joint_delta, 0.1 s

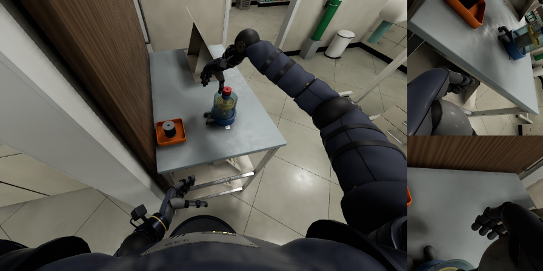R joints 72 26 -61 76 72 -68 -6, 655 -70 169, 2 -1 -100, 65 76 1, 62, tips 18 7 124, 21 84 125, 4 84 125, -13 85 122, -28 86 109. L joints -45 24 -30 139 -7 -23 106, 261 10 55, 28 -95 -17, -84 -33 43, 96, tips 15 12 123, 21 -106 124, 4 -106 125, -13 -107 122, -28 -104 102. Torso joints 722. Camera 124 -3 572, 57 -3 -82, -6 -100 0

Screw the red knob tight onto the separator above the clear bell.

R488553492582506503533497t498503500i500500500m500500500r500500500l500500500 L500500500498500502500500 T501
